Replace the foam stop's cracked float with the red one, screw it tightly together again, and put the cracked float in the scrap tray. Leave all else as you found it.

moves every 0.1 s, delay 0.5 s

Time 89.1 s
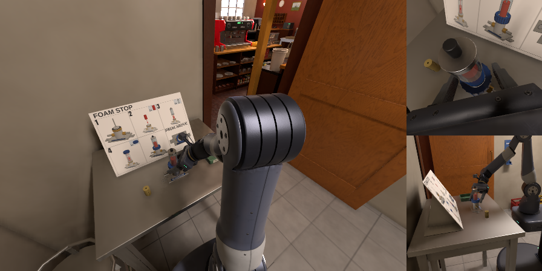C538 R465631360426567509511499599070e517532293

R501499498500475500460
R500499498500491500460
R499500499500507500460
R499499500500525500460
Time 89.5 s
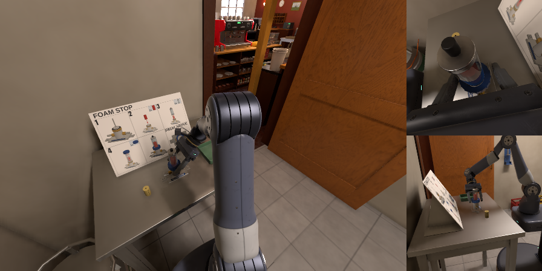C538 R466631358440567456441499581070e514541315

R497499502500538500490
R497499503500546500490
R497499504500549500490
R498499504500551500500
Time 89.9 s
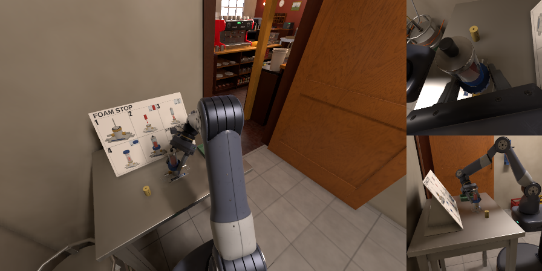C538 R467631358455567441421500561055e508547323

R498499504500551500500
R499499504500550500500
R500499504500549500500
R501499504500549500500
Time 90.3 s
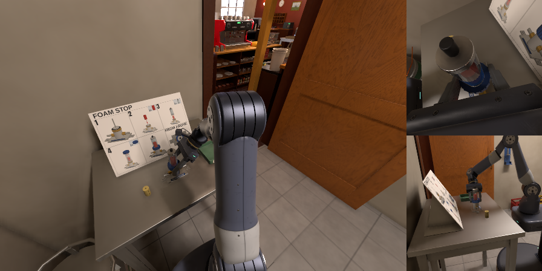C538 R465632359430567475467500594054e514540312

R501499503500547499500
R502499503500547499500
R503499502500547500500
R504499502500548500500
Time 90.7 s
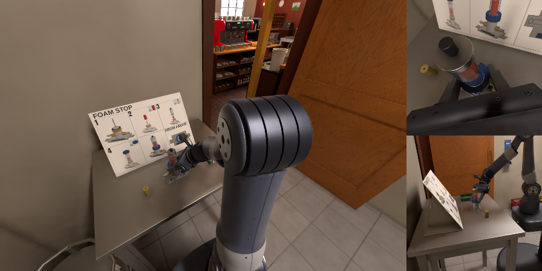C538 R465632362432567531542500591054e517532290

R504499502501548500500
R505499501501549499500
R505499500501550499500
R505499499501550499500
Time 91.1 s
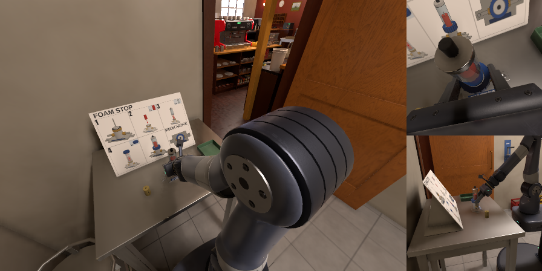C538 R467632363470567568592500540054e518530277

R505499498501549499500
R504499497501549499500
R504499497500548499500
R503499497500540499500
